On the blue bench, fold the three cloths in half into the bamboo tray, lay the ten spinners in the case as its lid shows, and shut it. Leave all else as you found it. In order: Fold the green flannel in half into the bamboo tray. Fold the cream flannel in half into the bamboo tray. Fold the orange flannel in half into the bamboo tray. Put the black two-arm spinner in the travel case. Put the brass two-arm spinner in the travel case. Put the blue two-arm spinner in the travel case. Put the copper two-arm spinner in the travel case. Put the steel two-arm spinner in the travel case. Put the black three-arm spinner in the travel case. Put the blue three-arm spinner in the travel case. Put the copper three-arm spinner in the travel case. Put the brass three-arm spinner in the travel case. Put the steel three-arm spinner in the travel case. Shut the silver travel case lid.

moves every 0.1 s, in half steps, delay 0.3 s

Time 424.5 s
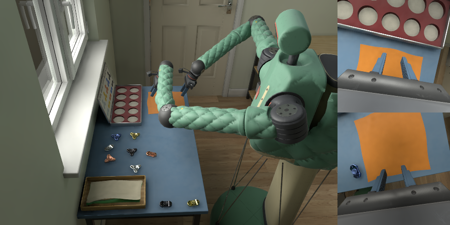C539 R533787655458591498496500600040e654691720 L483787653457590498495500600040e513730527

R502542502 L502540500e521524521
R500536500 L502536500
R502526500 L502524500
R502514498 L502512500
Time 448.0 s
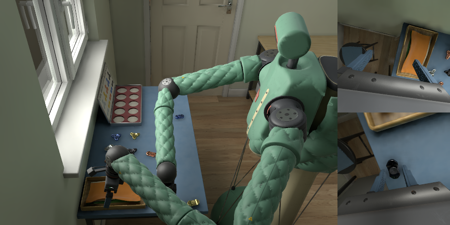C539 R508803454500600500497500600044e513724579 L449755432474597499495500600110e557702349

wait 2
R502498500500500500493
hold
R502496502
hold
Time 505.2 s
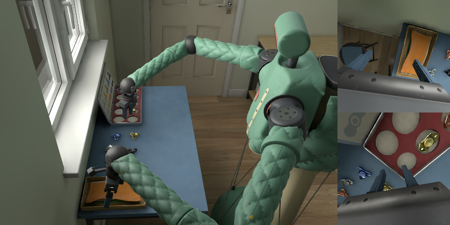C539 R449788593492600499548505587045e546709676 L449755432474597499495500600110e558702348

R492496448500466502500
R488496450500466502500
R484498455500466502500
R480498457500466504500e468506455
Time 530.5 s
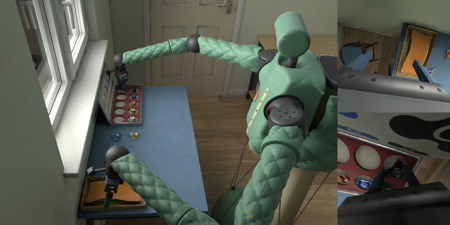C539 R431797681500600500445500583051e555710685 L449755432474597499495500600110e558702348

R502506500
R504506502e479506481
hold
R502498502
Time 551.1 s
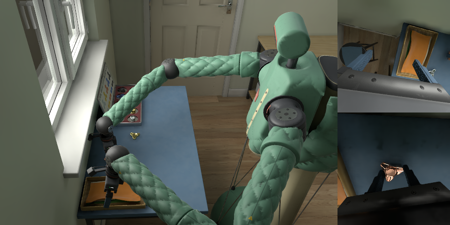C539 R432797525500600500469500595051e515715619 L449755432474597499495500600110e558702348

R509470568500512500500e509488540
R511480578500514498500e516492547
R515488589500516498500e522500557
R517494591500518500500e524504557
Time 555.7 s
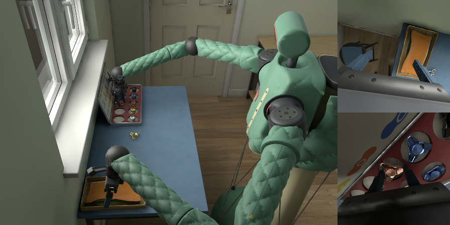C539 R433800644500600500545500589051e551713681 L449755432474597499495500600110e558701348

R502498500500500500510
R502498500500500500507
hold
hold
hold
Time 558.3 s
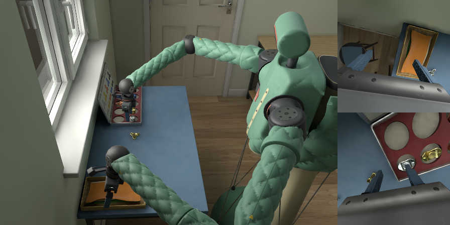C539 R454789590500600500509500600061e545708675 L449755432474597499495500600110e558701348

R528508435500490500500
R522508451498492500500
R515506469
R509504484500498500500
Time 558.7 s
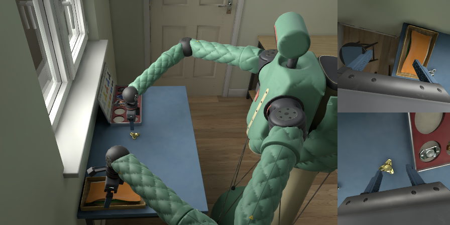C539 R460790573500600500498500600064e539709669 L449755432474597499495500600110e558702348

hold
hold
hold
R502504502500502500500
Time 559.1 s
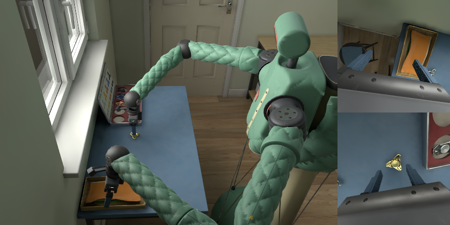C539 R462791568500600500495500600064e538711667 L449755432474597499495500600110e558702348

R502514500500506500500
R500528500500508500500
R500536500500510500500e493520484
R502540502
R500532502
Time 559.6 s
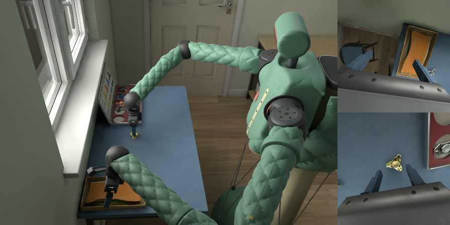C539 R462794568500600500498500600064e538713666 L449755432474597499495500600110e558702348

R502526500
R502514500
R502504502500502500500
hold
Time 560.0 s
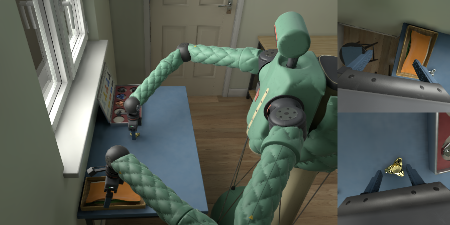C539 R462802568500600500502500600064e538716665 L449755432474597499495500600110e558702348

R502498502
hold
R502498502500500502492
hold
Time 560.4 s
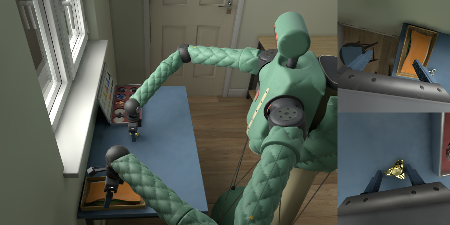C539 R462804568501600500503500600064e538717665 L449755432474597499495500600110e558702348

hold
hold
hold
hold
R502496502500500500491
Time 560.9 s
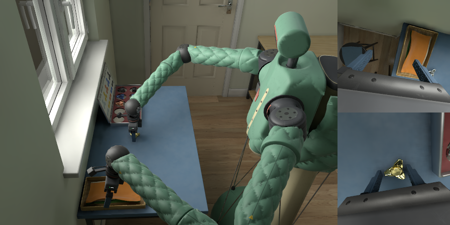C539 R462804568500600500503500600064e538717665 L449755432474597499495500600110e558702348

hold
hold
hold
R502496500498500500490
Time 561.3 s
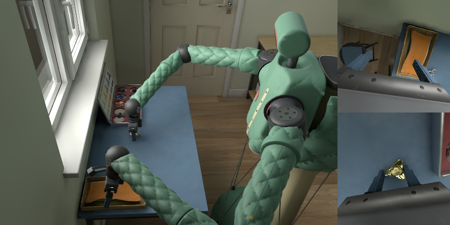C539 R462804568500600500503500600051e538717665 L449755432474597499495500600110e558702348

hold
R502496502500500500500
hold
hold
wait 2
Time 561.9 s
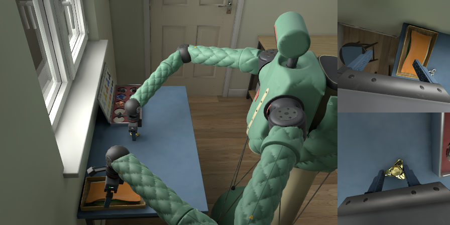C539 R462804568500600500503500600051e538717665 L449755432474597499495500600110e558702348

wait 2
R502492500
R502484500
R502474502
R502464504
R498454510500498500500
R493452518e496476502
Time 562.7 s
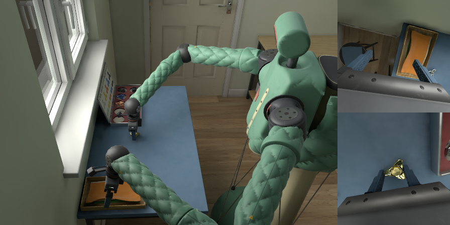C539 R462801568500600500503500600051e538716665 L449755432474597499495500600110e558702348

R485456533500494500500
R478464545500488500500
R470474559500482500500
R465480571500478500500
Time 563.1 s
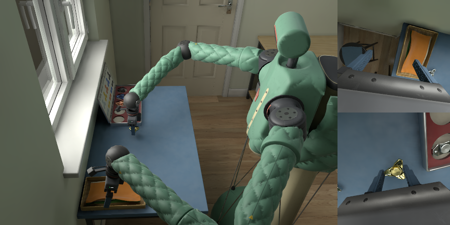C539 R460792572500600500500500600051e539710668 L449755432474597499495500600110e558702348

R463490579500474500500
R459494586500470500500e506492510
R457498586500468502500
R457496586502466502500
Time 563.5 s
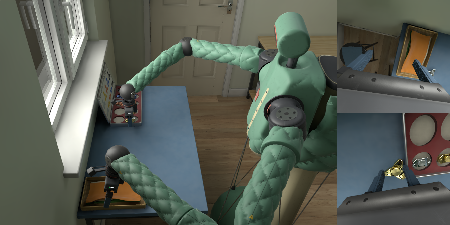C539 R453789586500600500484500599051e542708673 L449755432474597499495500600110e558702348

R459498586502468500500
R461500582500470500500
R467504573500474500500e494504492
R468508565500480502500e490504488
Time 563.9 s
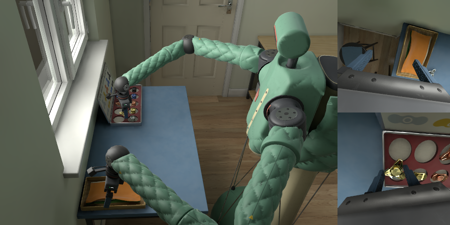C539 R444789602500600500463500593051e544707675 L449755432474597499495500600110e558702348

R474510551500486502500
R483514537
R491510522502498500500
R497506514502498500500
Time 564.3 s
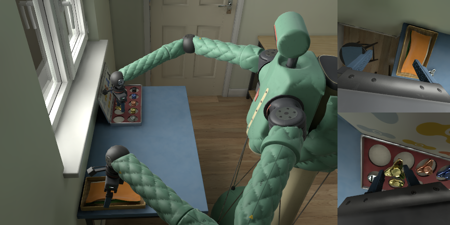C539 R436791618500600500446501584051e545707677 L449755432474597499495500600110e558702348

hold
hold
R502496502
hold
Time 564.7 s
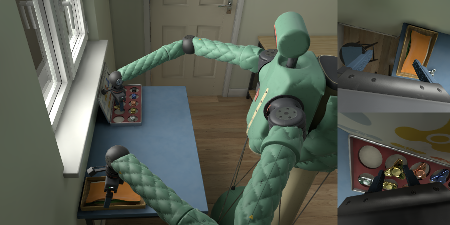C539 R434793621501600501445500584051e545708676 L449755432474597499495500600110e558702348

hold
R502500502498500502500
R502504502
R502508504
R500508502
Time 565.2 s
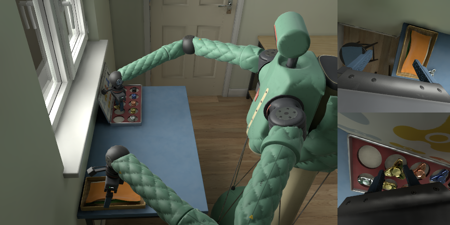C539 R434793622500600500445500584051e545708676 L449755432474597499495500600110e558702348

R500508502
R502508502
R502508502
R502508500
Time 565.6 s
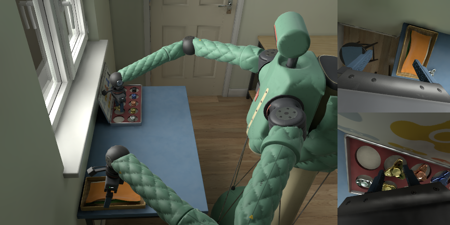C539 R434796622500600500445500584051e545709676 L449755432474597499495500600110e558702348

R502508500
R504508500
R502506502
R502504502
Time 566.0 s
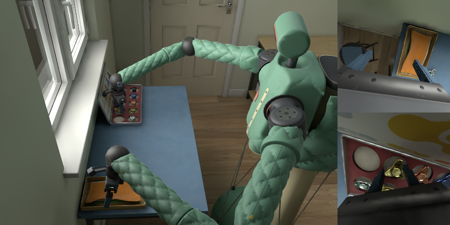C539 R434799622500600500445500584051e545711676 L449755432474597499495500600110e558702348

hold
hold
R502498500500500500510
R502498500500500500507
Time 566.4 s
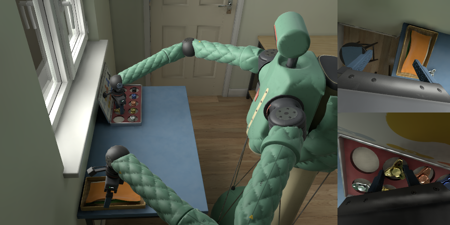C539 R434800622500600500445500584051e545711675 L449755432474597499495500600110e558702348

hold
hold
hold
hold
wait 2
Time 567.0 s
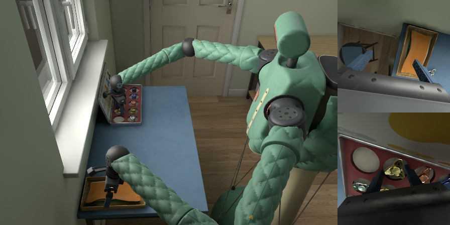C539 R434800622500600500445500584058e545711675 L449755432474597499495500600110e558702348

R502494502
R502488502
R502476500
R504468498500502500500e490492490
R508462488500504500500e490488490
R511462476500508500500e488488488
R514466459500514500500e487490486
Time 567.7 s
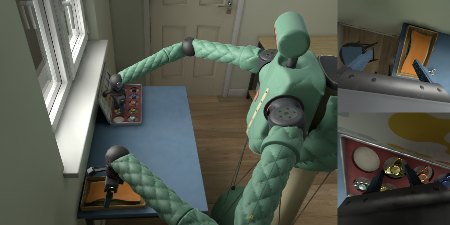C539 R434797622500600500445500584058e545709676 L449755432474597499495500600110e558702348

R520474445500520500500
R524484433500526500500
R527492425498530500500
R529496421498532500500
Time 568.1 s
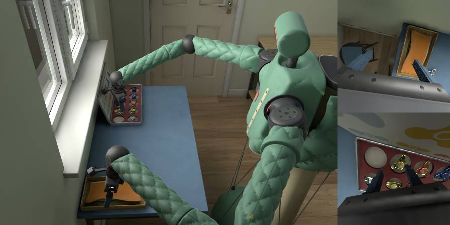C539 R436790615500600500452500588058e545706676 L449755432474597499495500600110e558702348

R529496421500534500500e473506467
R527498421500534500500
R529498417500534500503
R531498419500532500500
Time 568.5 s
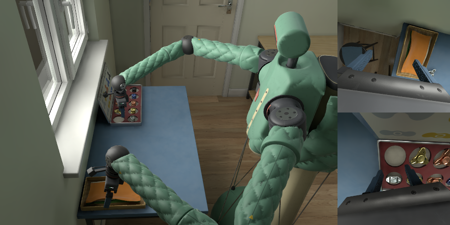C539 R441789600499600500471500596058e543707673 L449755432474597499495500600110e558702348

R529496419498532500500e470514457
R529498417498534500500e470514455
R529498421500534500500e470512455
R529498419500532498500e472516455
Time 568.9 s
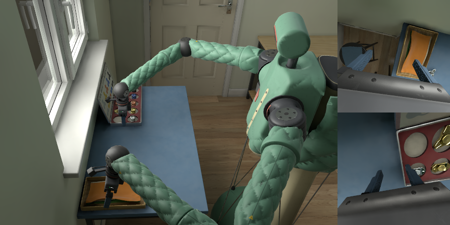C539 R446789583499600500495499600061e538708668 L449755432474597499495500600110e558702348

R527496419498532500500e470514451
R529498419498534500500
R531496417500534500500
R529496421500534500500
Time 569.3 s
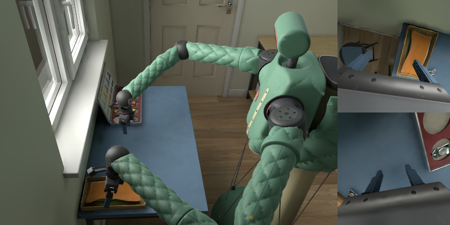C539 R453789562500600500523500597061e532710658 L449755432474597499495500600110e558702348

R529496419500534500503
R529498419500532500500e472518439
R529498419500532500500e474512441
R529498417498534500500
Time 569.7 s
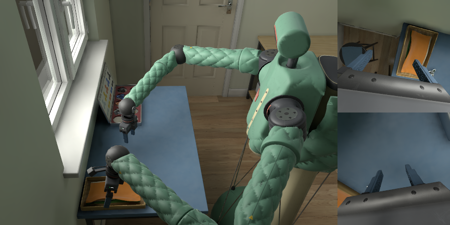C539 R459789545500600500548500588061e526713648 L449755432474597499495500600110e558702348

R529498421498532500500
R527500425500530500500
R525502431500526500500e480518437
R522508441500520500500e484516445
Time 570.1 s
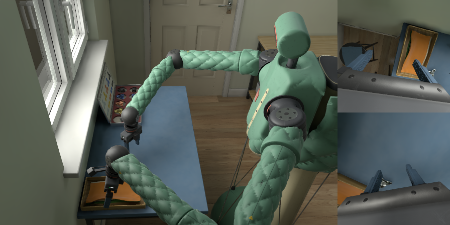C539 R464789527500600500568500574064e521716637 L449755432474597499495500600110e558702348

R518508455500514500500
R511506474498508500500
R507504484498504500500
hold
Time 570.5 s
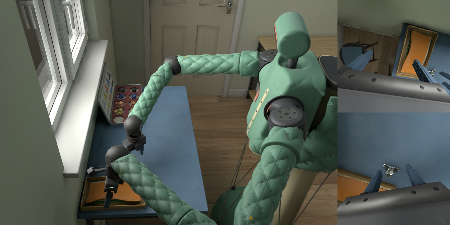C539 R469791513500600500580500560064e518718627 L449755432474597499495500600110e558702349

hold
hold
R502504500
R502514498500500502500
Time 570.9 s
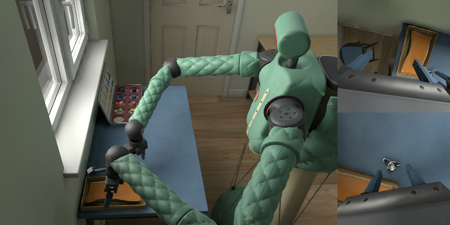C539 R470792509500600500581500558064e518720626 L449755432474597499495500600110e558702349

R500526496
R500534496
R502538498
R502532500e499518482
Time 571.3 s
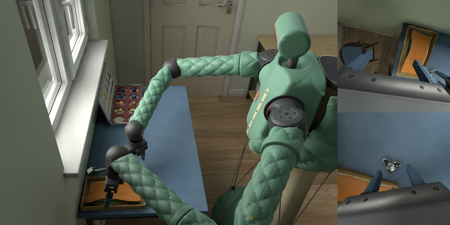C539 R470794509500600500581500558064e518721625 L449755432474597499495500600110e558702349

R500522500
R502512500
hold
R502498502
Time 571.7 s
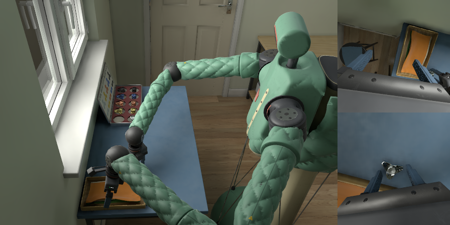C539 R469802508500600500581500558064e519725623 L449755432474597499495500600110e558702349

hold
hold
R502498502500500500492
hold
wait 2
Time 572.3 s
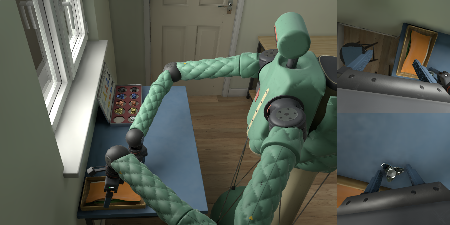C539 R469804508500600500581500558064e519725623 L449755432474597499495500600110e558702349

R502496502500500500491
hold
hold
R502496500500500500490
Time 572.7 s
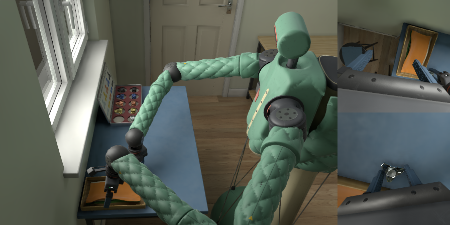C539 R469804508500600500581500558051e519725623 L449755432474597499495500600110e558702349

hold
R502496500500500502490
R502496502
R502496502500500500500
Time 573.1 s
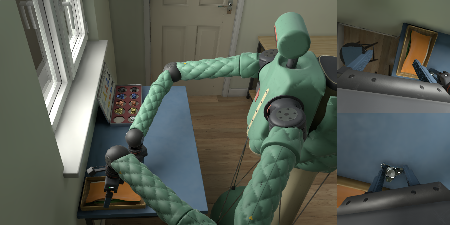C539 R469804508500600500581500558051e519725623 L449755432474597499495500600110e558702349

hold
hold
hold
R502490502
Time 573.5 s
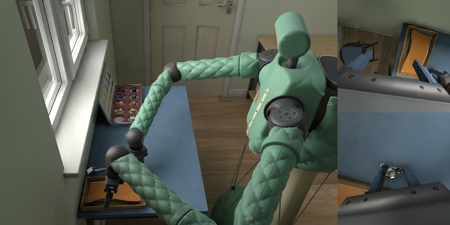C539 R469804508499600500581500558051e519725623 L449755432474597499495500600110e558702349

R502484502
R502474502
R502464504
R498454510
R495452520500498500500
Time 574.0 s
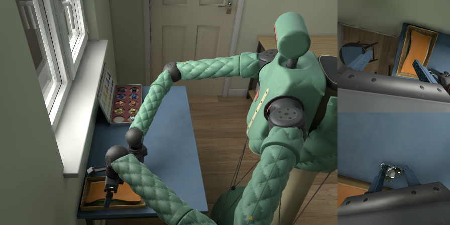C539 R469802508500600500581500558051e519724623 L449755432474597499495500600110e558702349

R489454534500496500500e501476520
R486462549500494500500e503476526
R478472565500492500500e509482538
R475482577500490500500e514490542
